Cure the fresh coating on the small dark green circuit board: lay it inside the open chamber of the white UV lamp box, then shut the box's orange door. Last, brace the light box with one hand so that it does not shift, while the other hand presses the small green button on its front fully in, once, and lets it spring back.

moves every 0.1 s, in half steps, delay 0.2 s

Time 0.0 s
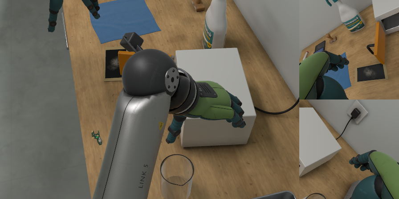C550 R520636345500600500589500545096t515488623i521606624m504606625r487607622l472604602e473627263 L449646433499600500411499454096t515512623i521394624m504394625r487393622l472396602e361633462

hold
Lm500502500
Li498500500m500519499r500511501l500502501
Li496500500m500544485r500542494l502524507
Li495500500m501556462r502564467l506554496
Lm502542456r503552448l507562468
Li498500500m502519468r502525456l504539454
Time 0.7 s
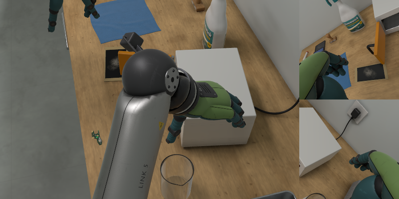C550 R520636345500600500589500545096t515488623i521606624m504606625r487607622l472604602e473627263 L449646433499600500411499454081t515512623i517394624m504438610r488436614l474422609e361633462

Lm501504487l502512462
Lm501501494r500500495l500500484
Li500501500m500500495r500499495l501499494
L503504489t500494501i499506501
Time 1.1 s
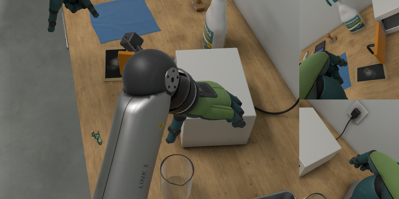C550 R520636345500600500589500545096t515488623i521606624m504606625r487607622l472604602e473627263 L449646433499600500411499454072t515512623i516395624m506456578r490461571l479461562e361633462

L505510472t500489501i499511501
L510522453499502499500t500488501i500515498
L512536436496504499500t500489499i500514493
L515550428491506497500t500489494i500513486
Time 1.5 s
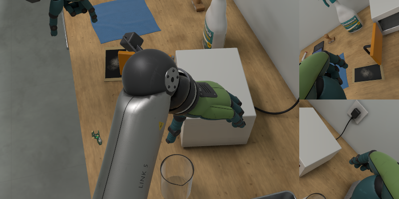C550 R520636345500600500589500545096t515488623i521606624m504606625r487607622l472604602e473627263 L450648427500600500411500455056t515502624i515407625m506456574r490460567l479461559e364635460

L515560425489508494500t500487486i501511485
L512566428486510494500t500489484i501510490
L511566429484512493500t501491488i502509496
L511566429482512493500t501490494i500503499
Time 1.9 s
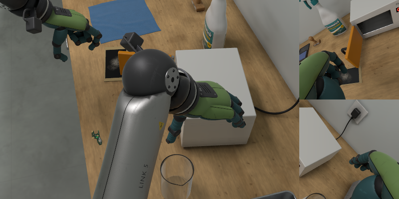C550 R520636345500600500589500545096t515488623i521606624m504606625r487607622l472604602e473627263 L453661411502600492408499460031t516487612i516424609m506456574r490460567l479461559e367645454

L509564425482514493500t500497498i500503500
L509560425480516492500t500496499
L511556424480516492500i500502500e490536473
L512552436484512493500t501497500
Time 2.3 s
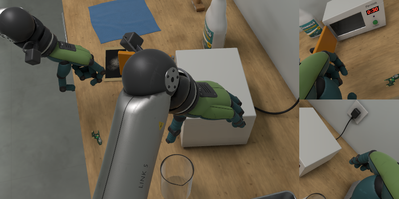C550 R520636345500600500589500545096t515488623i521606624m504606625r487607622l472604602e473627263 L456674394506597477404499470022t516480607i517428608m506456574r490460567l479461559e365654448

L514544457489506494500t500499500i500504499m500500499r500500499
L508530480494502497500t500499500i500500499m500500501
L503512491499502499500i500499500m500500501
L501502499
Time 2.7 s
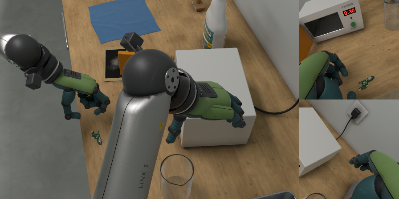C550 R520636345500600500589500545096t515488623i521606624m504606625r487607622l472604602e473627263 L458684384507595469403500476018t516477606i517431607m506456574r490460566l479461559e364660443

hold
Lm500500499
hold
L500502500
L503510497
L507522490
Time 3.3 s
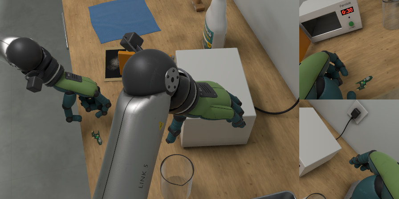C550 R520636345500600500589500545096t515488623i521606624m504606625r487607622l472604602e473627263 L458684383508595469403500477019t516477606i517429608m506456574r490460566l479461559e364660443

L511536486
L513542484
L508538489
L503528494
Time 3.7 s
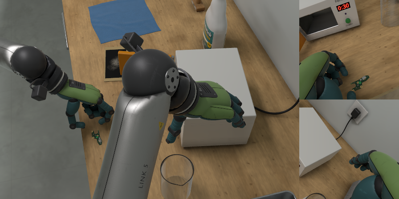C550 R520636345500600500589500545096t515488623i521606624m504606625r487607622l472604602e473627263 L461691381507595469403500477019t516477606i517429608m506456574r490460566l479461559e365663439

L501518499
L500512500
hold
hold
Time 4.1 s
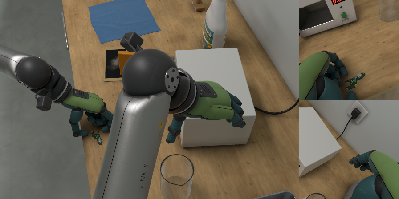C550 R520636345500600500589500545096t515488623i521606624m504606625r487607622l472604602e473627263 L461695380508595469403500477019t516477606i517429608m506456574r490460566l479461559e364665438

Li500501500
Lt501495501i501505500
hold
Li501505500
Lt500498500i500505500
Li500505500
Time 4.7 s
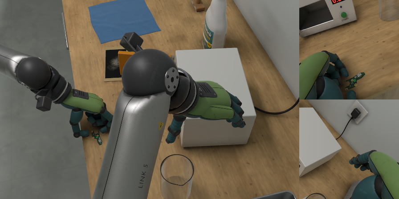C550 R520636345500600500589500545096t515488623i521606624m504606625r487607622l472604602e473627263 L461695380508595469403500477013t518473606i518434608m506456574r490460566l479461559e364665438

Lt500498500i500505500
Lt500497500i501505500
Lt500496500i501505500
Lt500496500i501505500
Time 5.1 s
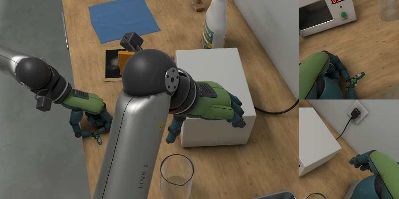C550 R520636345500600500589500545096t515488623i521606624m504606625r487607622l472604602e473627263 L461696380508595469403500477009t518471606i518439608m506457574r490460566l479461559e364665438

Lt500499500i500502499
Lt500497498i501504497m500500498r500500498l500500498
Lt500497498m500500497r500500497
L500498500t500495498i501506497m500500497l500500497
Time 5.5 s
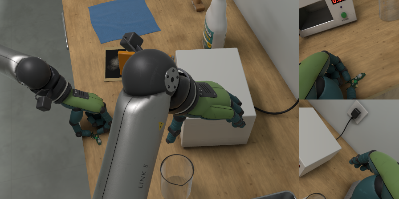C550 R520636345500600500589500545096t515488623i521606624m504606625r487607622l472604602e473627263 L461695380508595469403500477007t518470607i518441609m506457574r490460566l479461559e364665438

L500490500m500500497r500500497
L506480503497494497500t499497498i500505498m500500497r500500497l501499498
L514472506494484494500t499498498m500500497l501499498
L524474510493476493500r500499498l500499498
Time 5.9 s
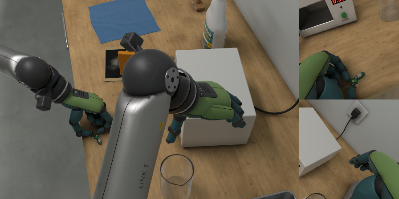C550 R520636345500600500589500545096t515488623i521606624m504606625r487607622l472604602e473627263 L461694380508595468403500476006t518469607i519440609m506456570r490460562l479460556e364664438

L534484514491470492500l500500499e510514479
L540492517491466489500e510518473
L543496519491466489500
L541498521491466489500
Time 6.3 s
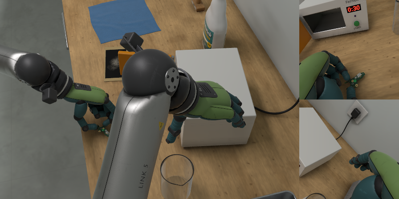C550 R520636345500600500589500545096t515488623i521606624m504606625r487607622l472604602e473627263 L468690383520592466409504458006t518469607i518440609m506457568r490459560l478459554e366668433

L540500520491466489500
L538496521491464489500
L538494521491464489500
L538494524491466489500
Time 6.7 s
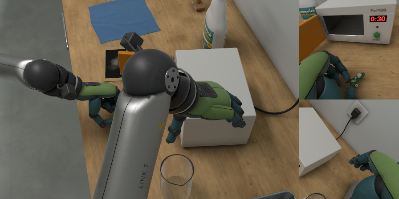C550 R520636345500600500589500545096t515488623i521606624m504606625r487607622l472604602e473627263 L477689387536587467424507436006t518469607i518440609m506457568r490459560l479460554e368673425

L536494524491466489500e521512464
L534490522491466489500
L533488521491466489500
L531488522491466492500
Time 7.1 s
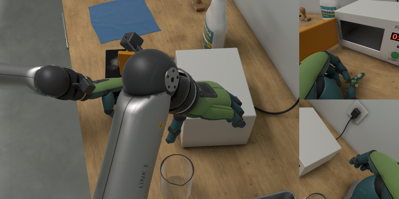C550 R520636345500600500589500545096t515488623i521606624m504606625r487607622l472604602e473627263 L486687392551581473444507417006t518469607i518440609m506457568r490459560l479460554e373676416

L530486521491466492500e537494483
L533484521491466489500e542480505
L533486521491466489500e545478503
L535492518493468490500e544486484
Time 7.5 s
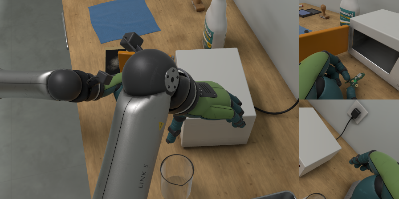C550 R520636345500600500589500545096t515488623i521606624m504606625r487607622l472604602e473627263 L494684397563575482468504405006t518469607i518440609m506457568r490459560l479460554e380675412

L541500512494472492500e542490469
L531502508494480494500
hold
hold
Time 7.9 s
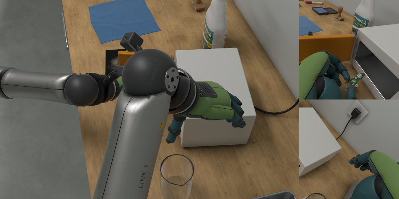C550 R520636345500600500589500545096t515488623i521606624m504606625r487607622l472604602e473627263 L502683401571570493490500401006t518469607i518440609m506457568r490459560l479460554e389672407

hold
L501502499
L511502500
L524504501
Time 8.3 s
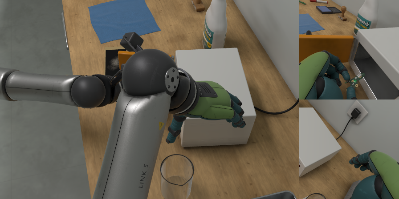C550 R520636345500600500589500545096t515488623i521606624m504606625r487607622l472604602e473627263 L503683402572570494492500400006t518469607i518440609m506457568r490459560l479460554e389672407

L540506503
L548506502
L550506501
L542504500
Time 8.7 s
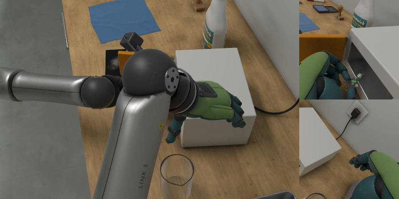C550 R520636345500600500589500545096t515488623i521606624m504606625r487607622l472604602e473627263 L511684402572570494492500400006t518469607i518440609m506457568r490459560l479460554e395669404

L534504503
L530504501
L521506501
L514508500e510490501
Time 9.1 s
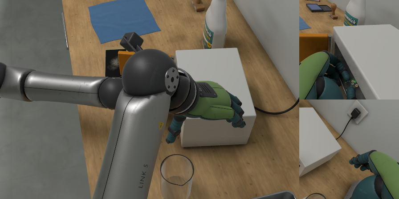C550 R520636345500600500589500545096t515488623i521606624m504606625r487607622l472604602e473627263 L519685402572570494492500400006t518469607i518440609m506457568r490459560l479460554e401665402

L506508500l500500501
L501506501
L500504500
L500504500
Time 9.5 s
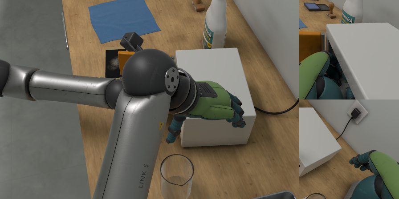C550 R520636345500600500589500545096t515488623i521606624m504606625r487607622l472604602e473627263 L521686402572569494492500400006t518469607i518440609m506457568r490459560l478460555e403664401

hold
hold
Lt500499499i501503499
Lt500499500i500501500
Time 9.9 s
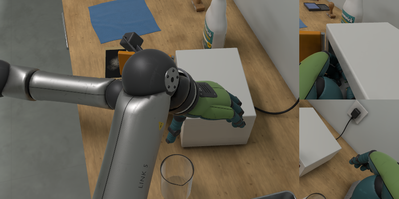C550 R520636345500600500589500545096t515488623i521606624m504606625r487607622l472604602e473627263 L521686402572569494492500400006t518469607i518440609m506457568r490459560l478460555e403664401

Lt500501500i500499500
Lt500502500i499498500
Lt500503501i499497500
Lt500504500i499496500
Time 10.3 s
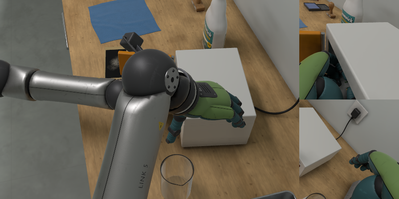C550 R520636345500600500589500545096t515488623i521606624m504606625r487607622l472604602e473627263 L521686402572569494492500400007t518470607i518440608m506457568r490459560l478460555e403664401

Lt499505501i499491500m500500502r500500502l500500501
Lt499505500i499491500m500500504r500501503l500500502
Lt498503499i499492500m500500505
Lm500500504r500501503l500500502
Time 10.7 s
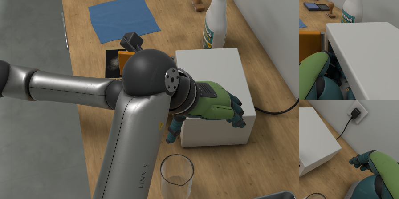C550 R520636345500600500589500545096t515488623i521606624m504606625r487607622l472604602e473627263 L521686402572569494492500400015t518475607i517433608m506457569r490459562l478460556e403664401

L497502500t499499499i500499500m500500503r500500503l501501503
L493498501t500497499i500502499m500500501l501501502
L483494503t500495499i500505499m500500497r500499498l501500499
L473488502t500497499r500500497
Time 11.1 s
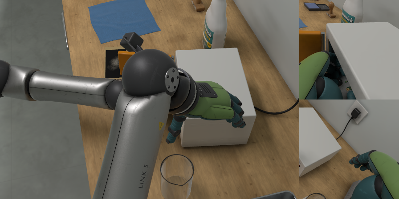C550 R520636345500600500589500545096t515488623i521606624m504606625r487607622l472604602e473627263 L520686402572570494492500400017t517475606i517430607m506457574r490460565l479460559e402664402

L459482499t500498500m500500497r500500497l501500497
L448480499t500502501i500499501m500500503r500500503l500501502
L450482499t500499500i500501500m500500502r500500502l500501501
L459486499t500501501i500499501m500500504r500500502l500500502e472512517
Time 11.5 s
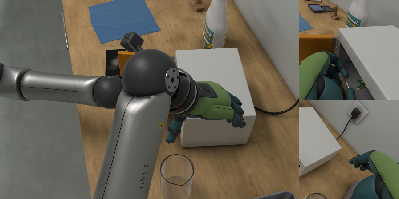C550 R520636345500600500589500545096t515488623i521606624m504606625r487607622l472604602e473627263 L512683402572570494492500400012t517472606i517434607m506457571r490460563l479460557e396669404

L476492499r500500501l500500501
hold
L499498499t500501500
hold
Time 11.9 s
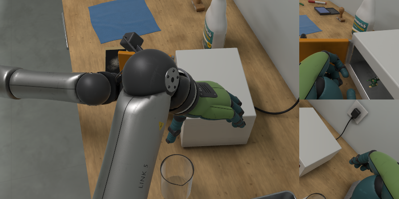C550 R520636345500600500589500545096t515488623i521606624m504606625r487607622l472604602e473627263 L506681402572569494492500400013t517473607i517433607m506457575r490460566l479461559e392670407

L500500500
Rt505503501i500503499
Rt534524502i501513494m500508499r500503499
Rt557554489i503522488m500522494r499512496l498504497
Rt554580469i505532477m500535486r497525488l494507495
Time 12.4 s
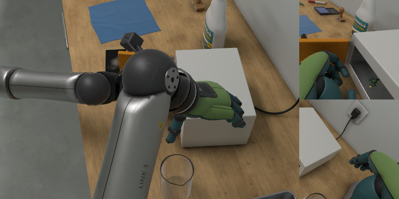C550 R520636345500600500589500545096t518490624i521607624m504606625r487607622l472604602e473627263 L506681402572570494492500400013t517473606i518433608m506457575r490460566l479461559e392671407

Rt516589453i505526479m500532484r496528483l491513489
Rt486568461i503515486m501522486l490516486
Rm501513489r498510492l493511489
Rt486512494i500501499m500505495
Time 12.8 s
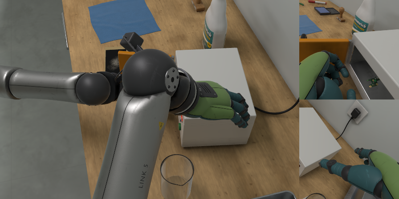C550 R520636345500600500589500545047t577579589i526639603m504644611r484634608l466612597e473627263 L506681402572570494492500400013t517473606i518433608m506457575r490460566l479461559e392671407

Rt494499505i501497503m500477515r500492507l499501499
Rt494490512i502487511m500420518r502451519l502478512
Rt487483516i503480515m501393479r506407497l511436507
Rt478480513i502477514m501418443r507410451l517421475
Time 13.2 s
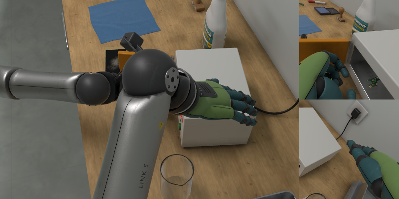C550 R520636345500600500589500545022t557601579i527638604m504638615r483634608l461618591e473627263 L506681402572570494492500400013t517473606i518433608m506457575r490460566l479461559e392671407

Rt481488507i501484508m501466444r504447441l512445454
Rt488492503i500490504l507482457
Rt497497501m500501493l503500481
Rt500497501m500500497r500501494l501501493
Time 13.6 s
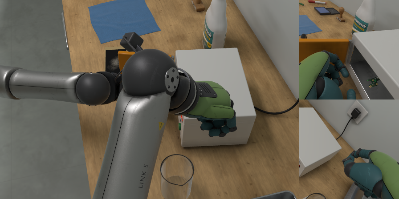C550 R520636345500600500589500545000t535581594i529613620m505540568r490536568l477537566e473627263 L506681402572570494492500400013t517473606i518433608m506457575r490460566l479461559e392671407

R492506503501500499500t500498500r500502496 L493492499503504500500t499506500i499494500
R479520507503502494500 L479480496504512501500t499510501i498489500
R463532512504506487500 L466468495506522503500t497514508i498484508
R449540517508508477500 L458462495507530501500t498515514i498483517
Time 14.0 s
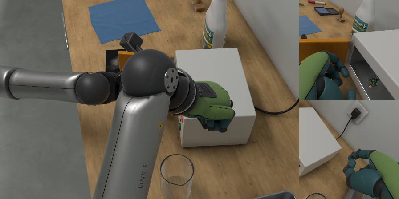C550 R519637345501600501589499545000t533578595i529610621m505540564r490537559l478538554e472629262 L505679402571570493490501401018t517476606i517430608m506457575r490460566l479461559e390671409

R444544517511510472500 L456460496510534501500t499518516i499484516
R448542516510512470500 L459464496510534501500t501519510i500487509e462490561
R455540514510512470500 L462468499509536503500t503518503i501488501
R459540513511510472500 L463470503509536503500t501512499i501489498
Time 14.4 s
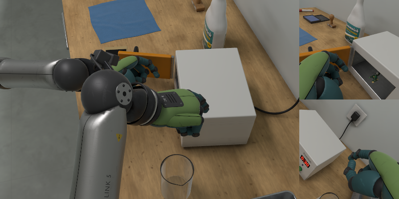C550 R509645349519598506590480538000t533578595i529610621m505540564r490538559l478538554e467638258 L496671400568571482468507406049t515497623i514407625m506457575r490460566l479461559e381670420

R463544512511510472500 L468472507510534501500t499507499
R465548513511512469500 L470474510510534501500i500496499
R465550516511512469500 L475476514509536503500
R462554516511512469500e468546510 L475478517509536503500
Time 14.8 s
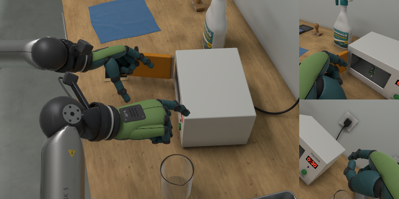C550 R502654352541591511586458528000t533578595i529610621m505540564r490538559l478538554e461649258 L488665401560574471444513418071t515512623i515395624m506457575r490460566l479461559e374666433

R461550517510510473500 L478482523509534503500
R462540519507506482500 L480484526510536501500
R470526516503504489500 L483486528510536501500e469442560
L486488531510534504500
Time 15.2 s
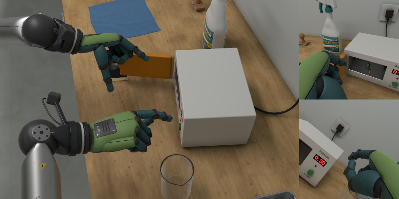C550 R494665356560579513577439518000t533578595i529610621m505540564r490538559l478538554e454658261 L482661404549578461424517437072t515512623i515394624m506457575r490460566l479461559e367656446

R499502501 L489492534510534504500
R501500499500500500500 L492494537509536503500
L492496540509536503500
L496498541509534503500
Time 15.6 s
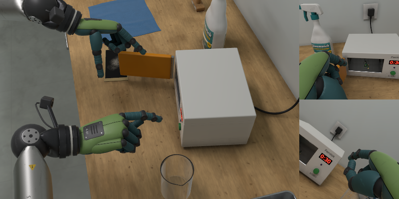C550 R491667357563577513575436516000t533578595i529610621m505540564r490538559l478538554e453660262 L479659411536582456410519461072t515512623i515394624m506457575r490460566l479461559e362643456

L499502544510534501500
L502504547510534501500
L505506547509534503500
L507510547509536503500
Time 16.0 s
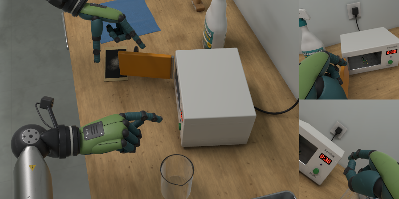C550 R491667357563576513575436516000t533578595i529610621m505540564r490538559l478538554e453659262 L477659420523586454403519486072t515512623i515394624m506457575r490460566l479461559e361635461

L510514547511536503500
L512520545511534503500
L512524542510534501500
L513532538510536501500
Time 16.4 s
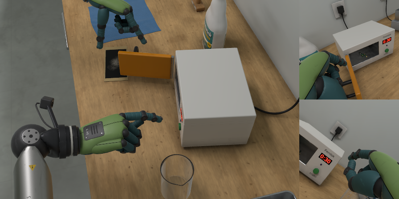C550 R491667357563577513575436516000t533578595i529610621m505540564r490538559l478538554e453659262 L479661431510589456402517513072t515512623i515394624m506457575r490460566l479461559e369634459

L513538524510532501500
L511544508509526503500
L506538494507516501500
L500518483
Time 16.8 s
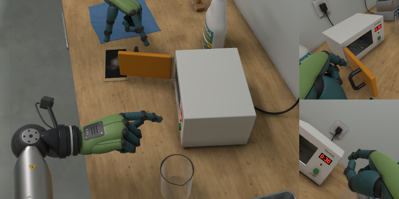C550 R491667357563577513575436516000t533578595i529610621m505540564r490538559l478538554e453659262 L481669438498592461409515538072t515512623i515394624m506457575r490460566l479461559e380635455

L494506472501494496500
L491504455501486490500e455512512
L491506443501480484500
L492508436504476482500
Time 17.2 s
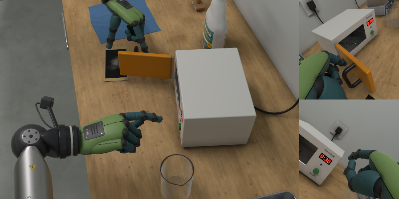C550 R491667357563577513575436516000t533578595i529610621m505540564r490538559l478538554e453659262 L481673433499593463410515540072t515512623i515394624m506457575r490460566l479461559e376638455

L500508435507472482500
L508508435508472480500
L517508438513472482500i501499500
L525506440515472484500
